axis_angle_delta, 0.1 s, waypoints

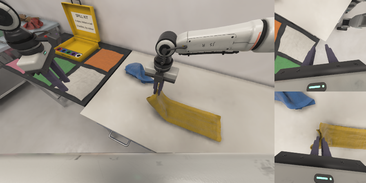R 446 -106 923, -1 -4 -100, -42 -91 5, 10. L 424 321 1013, 0 0 -100, -97 -24 0, 42. Base. Head 0 54. Camera 143 0 1351, 58 0 -81, 0 -100 0

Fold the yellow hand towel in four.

right position: -3.3 -7.1 4.5; rotation: 0.92 -0.39 0.00 7.8; gripper: 0.6
left position: 0.0 0.1 -0.1; rotation: 0.96 -0.26 0.08 0.1
base: 0.0 0.0 0.0
head: 0.2 0.0
